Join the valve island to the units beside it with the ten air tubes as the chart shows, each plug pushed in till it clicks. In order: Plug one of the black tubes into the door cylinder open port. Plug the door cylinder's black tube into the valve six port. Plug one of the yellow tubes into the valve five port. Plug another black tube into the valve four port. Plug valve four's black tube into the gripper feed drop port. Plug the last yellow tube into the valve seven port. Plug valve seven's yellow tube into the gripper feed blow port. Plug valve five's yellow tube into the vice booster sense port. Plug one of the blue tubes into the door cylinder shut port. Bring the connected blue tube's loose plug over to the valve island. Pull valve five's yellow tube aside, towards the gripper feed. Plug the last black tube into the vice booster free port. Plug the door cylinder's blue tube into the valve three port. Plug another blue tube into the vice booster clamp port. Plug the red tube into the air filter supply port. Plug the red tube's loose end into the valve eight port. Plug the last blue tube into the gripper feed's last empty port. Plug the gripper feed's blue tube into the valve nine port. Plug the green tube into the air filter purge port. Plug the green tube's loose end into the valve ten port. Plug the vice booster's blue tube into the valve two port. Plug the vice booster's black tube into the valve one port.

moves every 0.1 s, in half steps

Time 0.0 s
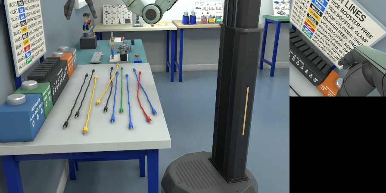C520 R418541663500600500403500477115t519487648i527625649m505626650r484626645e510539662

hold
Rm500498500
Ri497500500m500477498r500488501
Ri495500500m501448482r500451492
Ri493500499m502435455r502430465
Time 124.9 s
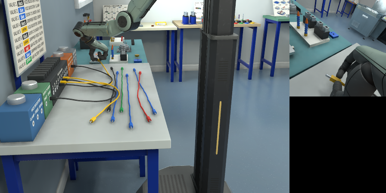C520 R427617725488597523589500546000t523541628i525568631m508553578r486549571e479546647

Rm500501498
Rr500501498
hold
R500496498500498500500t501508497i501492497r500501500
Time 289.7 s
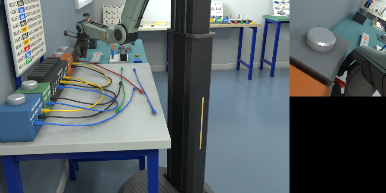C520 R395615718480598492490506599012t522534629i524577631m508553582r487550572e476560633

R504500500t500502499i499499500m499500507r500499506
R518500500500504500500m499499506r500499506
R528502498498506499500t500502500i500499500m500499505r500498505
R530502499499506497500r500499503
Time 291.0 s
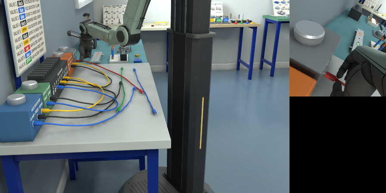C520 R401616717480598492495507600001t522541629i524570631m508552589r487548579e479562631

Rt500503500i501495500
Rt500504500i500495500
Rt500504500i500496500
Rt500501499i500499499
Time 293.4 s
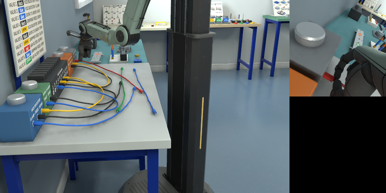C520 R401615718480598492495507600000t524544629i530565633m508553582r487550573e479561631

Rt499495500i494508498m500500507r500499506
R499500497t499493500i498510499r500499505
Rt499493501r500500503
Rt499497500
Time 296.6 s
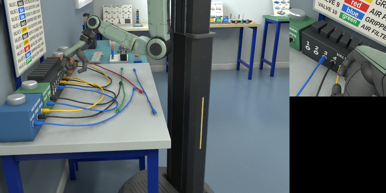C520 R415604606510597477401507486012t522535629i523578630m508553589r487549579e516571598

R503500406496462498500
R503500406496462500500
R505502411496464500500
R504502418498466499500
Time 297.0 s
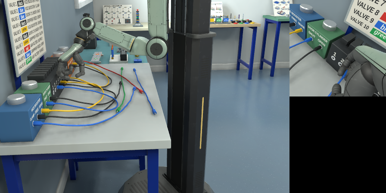C520 R417604586517597480409508459012t522535629i523578630m508553589r487549579e514571600

R504500428498476499500
R502500441496486500500
R502502463
hold
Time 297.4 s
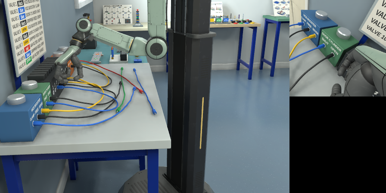C520 R417604576519596481413507450012t522535629i523578630m508553589r487549579e513571601

R501500498
R500500500500500500500
hold
R498500499
B496500500
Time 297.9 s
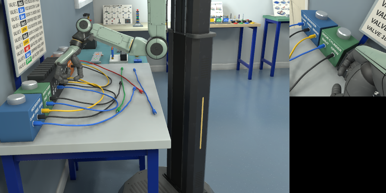C520 R417604576519596481413507451012t522535629i523578630m508553589r487549579e513571601

B489500500
B479500500
B470500501
B461500501
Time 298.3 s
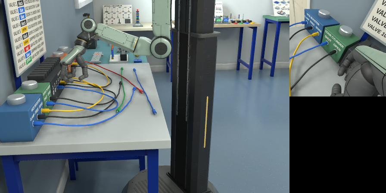C520 R424605579519596481414508450012t522535629i523578630m508553589r487549579e520571604

B454500501
B449500500
B445500501
B442500501
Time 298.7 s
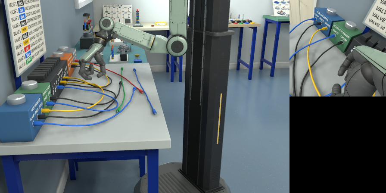C520 R444604589519596481414507450012t522535629i523578630m508553589r487549579e540571614

B440500501
B440500501
B442500501
B446500501
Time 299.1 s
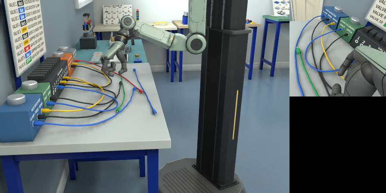C520 R468604600519596481414507450012t522535629i523578630m508553589r487549579e564571625

B451500501
B457500501
B465500501
B473500500
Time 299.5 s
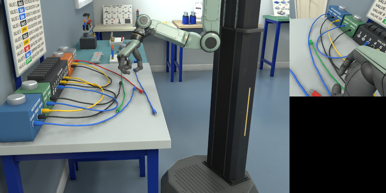C520 R486604608519596481414507450012t522535629i523578630m508553589r487549579e581571634

B483500500
B492500500
hold
hold
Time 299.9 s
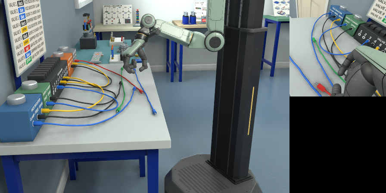C520 R490604610519596481414507450012t522535629i523578630m508553589r487549579e585571636

hold
hold
R507522499
R509548495500502500500
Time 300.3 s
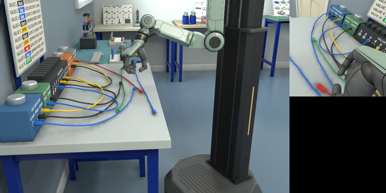C520 R490606610519596481414507450012t522535629i523578630m508553589r487549579e586571636

R509554491
R510544489
R508526493
hold
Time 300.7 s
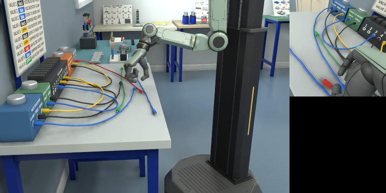C520 R492616608519596481413507450012t522535629i523578630m508553589r487549579e590570636

hold
hold
R502506483t500503500i500497500
R504512464t500505500i500496500
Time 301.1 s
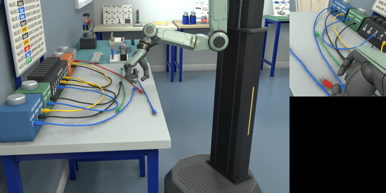C520 R492616607519596481413507451011t522535629i523578630m508553589r487549579e590570636

R508514457i500495500
R508512457i500495500
R508512457i500495500
R507516459497502501500t500501500i500496500
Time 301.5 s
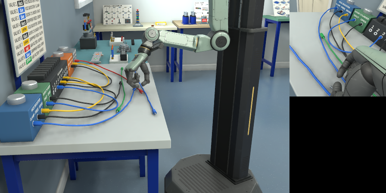C520 R493619597519596481413508450003t522540629i524572630m508553589r487549579e591570637

R504524469t500501500
R503532481t500503500i500499500
R502530492t501500500i500499500
R502524496t500501499i500498499
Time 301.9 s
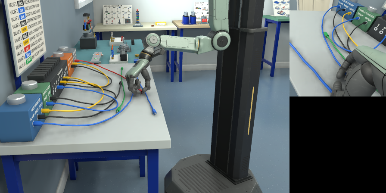C520 R494625593519596481413507451001t522541629i524570630m508553589r487549579e592570638

R500512500t500498499i500501499
Rt500495500i499506500
R500500500t500493501i499510501
hold
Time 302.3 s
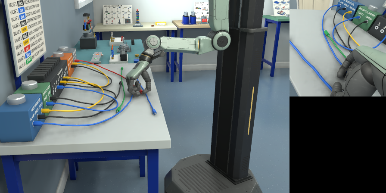C520 R494627592519596480413507451007t522537628i524574630m508553589r487549579e592570638

hold
R499500502
R498500513
R499500524
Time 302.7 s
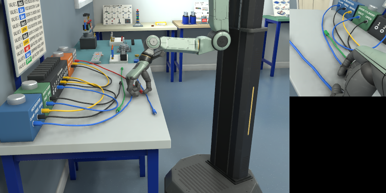C520 R494627593519596480413507451012t522534629i523579631m508553589r487549579e592570638

R499500529
R499500529
R497500530
R497500530
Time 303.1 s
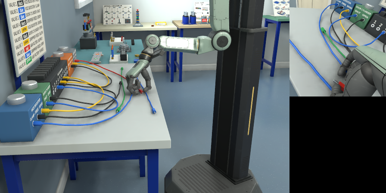C520 R494627600518596480413506451012t522534629i524579631m508553589r487549579e593570637

R498500526
R497500523
R497500514
R500500504
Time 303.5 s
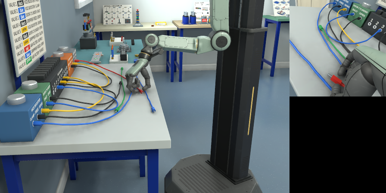C520 R493627605518596480413506451012t522534629i524579631m508553589r487549579e593570636

hold
Rt500502500i500498500
Rt500505500i500495500
Ri500495500
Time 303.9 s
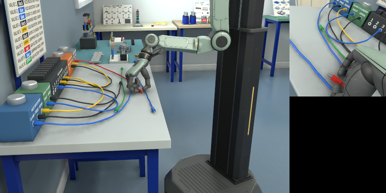C520 R493627605519596480413507451010t522536629i523577631m508553589r487549579e593570636

Ri501495500
Ri501495500
Ri501495500
Rt500501500i501495500
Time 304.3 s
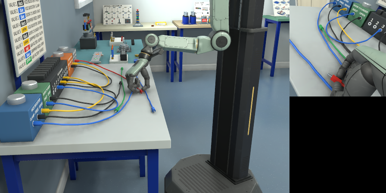C520 R493627605519596480413507451003t522540629i525571631m508553589r487549579e593570636

Rt500503500i500495500
Rt500500499i500499499
Rt500502498i500498498m500500499r500500499
R500500500t500503498i500497498m500500496r500500496
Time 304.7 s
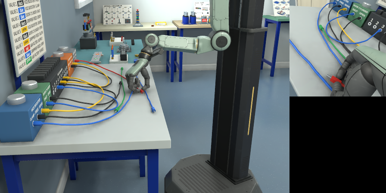C520 R493627605519596480413507451002t522540629i525568631m508553589r487549579e593570636

R500488500t500504498i500496498
R500474500t501505498m500500496r500500496
R500456500t501506498i501495498m500500496r500500497
R500444500t501504499i501497499m500500496r500500497
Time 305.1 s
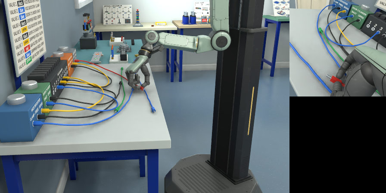C520 R493621605518596480413507451001t522540628i525568630m508553584r487549574e593570636

R500436500m500500496r500501497
R500434500m500500497r500501497
R498440499i500496498m500501497
R498452499t500505498i500495498m500501497r500501497
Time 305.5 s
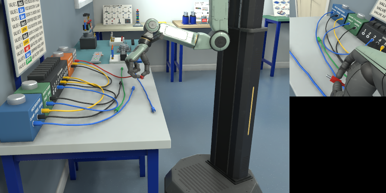C520 R493607605518596480413506451001t522540629i525568631m508553579r487550571e591570636

R500474500i501495497m500501497
R500492500t501505498i501495498r500501498
Rt501504498i501496498r500501499
Rt501503499i500497499m500500501
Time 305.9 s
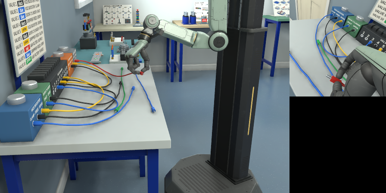C520 R493604605518596480413507451001t522540629i525568631m508554576r487551568e590570636

Rm500499502r500500502
Rm500499503
Rr500499503
hold
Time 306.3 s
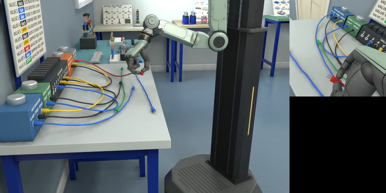C520 R493604605519596480413507451001t522540629i524568631m508553579r487551571e590570636

hold
R500496500500502500500
R491480505500508500500t501505497i501495497m500500501
R479462510503514499500t501508496i501492496r500500499
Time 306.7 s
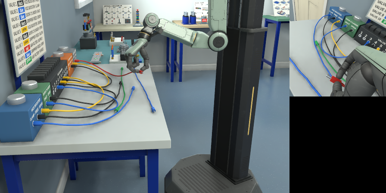C520 R492601605518596479411507455001t522540629i524568631m508553580r487550571e589571636

R473452514503524499500t502510495i502491495m500501498r500501498
R471448513501532498500t502511495i502490494r500501497
R472446511502534496500t502513494i503489493m500501497
R471446513502536496500t502515493i503487492m500500498
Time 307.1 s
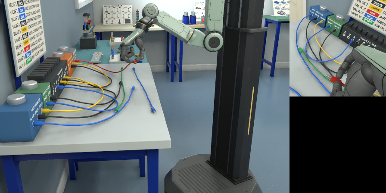C520 R486590608514596477403509477001t523541629i526567631m508554577r487551569e584571636

R472446515502536496500t502517492i503485491r500500499
R474446516504534497500t502518490i500483489
R479450525504534497500i500483489
R483456534501534498500t504519489i504482488
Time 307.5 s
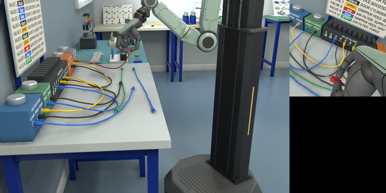C520 R481580612510596475401511501000t522541629i526567631m508554576r487551568e576571635

R493466546501534498500
R504478555502536496500t503520489i503481488
R511488559502536496500
R517496560502534496500
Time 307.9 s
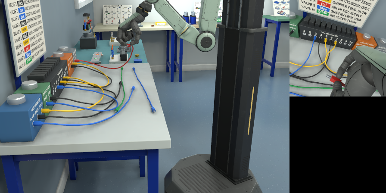C520 R481574625504596473406513531000t522541629i525567631m508554576r487551568e574571636

R519500556502530496500
R517502551502526496500
R515500547501516498500
R513500542501508498500
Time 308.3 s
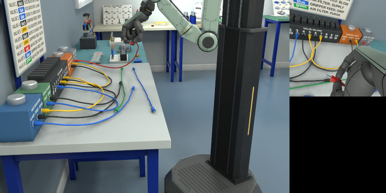C520 R484574636501596472412515546000t522541629i525567631m508554576r487551568e577571636

R507502526
hold
Rt503518489i503483488m500500499
Rt502514492i502487491m500501498r500501499
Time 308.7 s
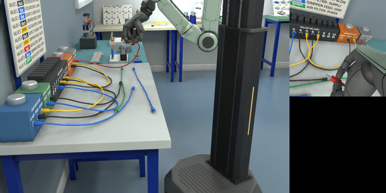C520 R485574638502596472413515546000t522541629i525567631m509554576r487551568e578571636

Rt502509495i501491494r499501498
hold
Rr499500500
Ri502491495m500500501r500500501 B505500500
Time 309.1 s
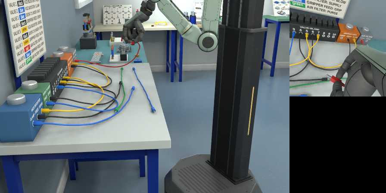C520 R485574638502596472413515546001t522541629i524567631m508555574r486552566e578571636

B514500500
B524500501
R495502497 B533500501
B542500501
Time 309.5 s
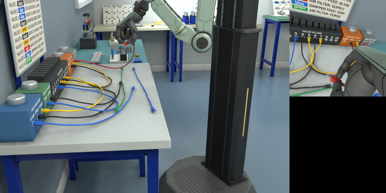C520 R474574633501596472412515546001t523541629i525567631m508555575r486552567e569571632

B549500501
B554500501
B557500501
B559500501
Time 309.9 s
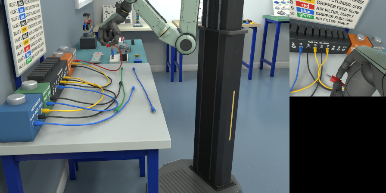C520 R453574621502596472412515546001t523541629i525567631m508555575r486552567e549571622

B558500501
B555500501
B549500501
B542500501
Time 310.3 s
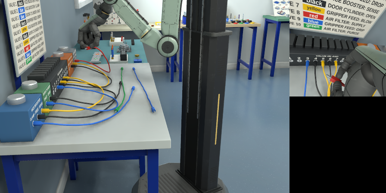C520 R432574611502596473412515546001t523541629i525567631m508555575r486552567e527571611

B534500501
B526500500
B516500500
hold
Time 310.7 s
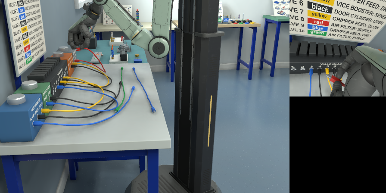C520 R423574606502596473412515545001t523541629i525567631m508555575r486552567e517571605

hold
hold
hold
hold
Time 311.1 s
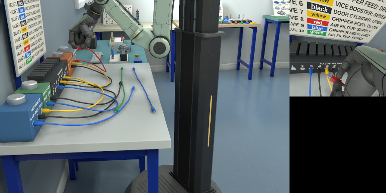C520 R424574606502596472412515545001t523541629i525567631m508555575r486552567e517571605

hold
hold
R502500532500504500500
R502502562500510500500
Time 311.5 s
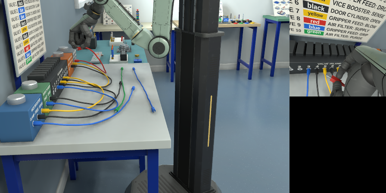C520 R424574611501596472413515547001t523541629i525567631m508555575r486552567e516571606

R508502569501520498500t502510495i502490494m500499500
R514502565502530496500t502512494i502488493
R519506565500536496500t502514493i502487491
R515514564499538497500t502516492i502485490
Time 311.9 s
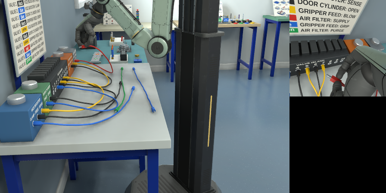C520 R426575625497596471426517566000t523541629i524567631m508554575r486552567e517571606

R506530555501538498500t503518490i504483489
R498546544502538496500t503520489i504482488
R488558528500538496500
R482564513499538497500
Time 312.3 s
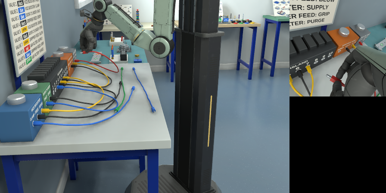C520 R426584633492596472445519581000t523541629i525567631m508554575r486552567e519571605

R479566505501538498500
R480566503501538498500
R479566503501538498500
R478564504498536499500
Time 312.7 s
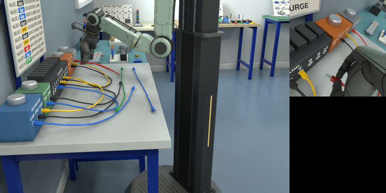C520 R420600635485596475474521594000t523541629i525567631m508554575r486552567e519571605

R480560503498534499500
R481556502498530499500
R483552503500516500500
R485546504
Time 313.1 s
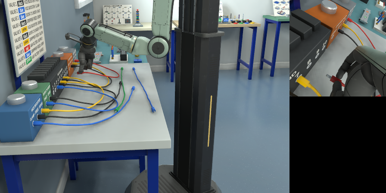C520 R416611636482595476491522597000t523541629i525567631m508554575r486552567e516571606

R492528503
R497508501
Rt503518490i504483489
Rt502514493i503487492m500501499r500500499
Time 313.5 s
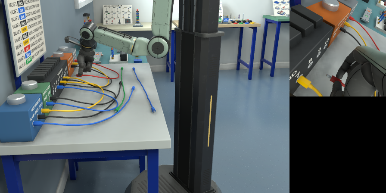C520 R415615636482595477491522597000t523541629i525567631m508554575r486552567e516571606

R497500501t501510495i502491494
R479500501t501509496i501491495
R460500500499502502500
R455500500m500499501r500500501
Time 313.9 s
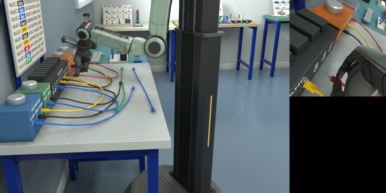C520 R409615636481595476491522597001t522541629i524567631m508555575r486552566e512571606

R462502499501500503500
R479500501
hold
R502498501500500500500
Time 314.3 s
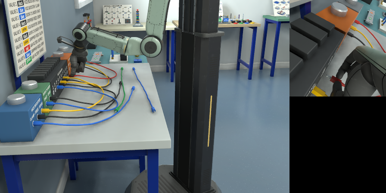C520 R406615636480595477491522597000t522541629i524567631m508554575r486552567e508570607

hold
hold
R491500500
R485500499
